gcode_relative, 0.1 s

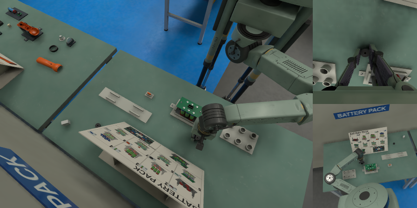R 639 16 21, 0 0 -100, 17 -99 0, 22. Base. Camera 893 -24 757, -36 -25 -90, -53 85 -3

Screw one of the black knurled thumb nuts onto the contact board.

G91 G1 X-1.3 Y-0.5 Z15.0 A0.0 B0.0 C0.0 S0.0
